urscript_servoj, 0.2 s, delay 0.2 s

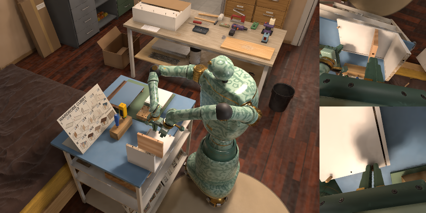R joints 97 49 -113 109 -125 79 12, 454 -239 33, 2 0 -100, 48 -88 1, 7. L joints 138 5 -133 89 -57 49 164, 538 -15 239, 16 -27 -95, 86 52 0, 0. Torso joints 271. Base. Camera 1155 936 1562, -39 -61 -69, -85 53 0
servoj([1.6887, 0.8568, -1.9719, 1.9107, -2.1759, 1.3704, 0.2175]) # right
rq_move(240) # right
servoj([2.4032, 0.0902, -2.3156, 1.5532, -1.0004, 0.8638, 2.8691]) # left
rq_move(255) # left
set_torso([0.271])
set_base([0.000, 0.000, 0.0000])

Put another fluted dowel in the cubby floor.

servoj([1.6919, 0.8585, -1.9723, 1.9139, -2.1689, 1.3752, 0.2048]) # right
rq_move(205) # right
servoj([2.4057, 0.0906, -2.3147, 1.5539, -1.0001, 0.8655, 2.8687]) # left
set_base([0.000, 0.000, 0.0003])
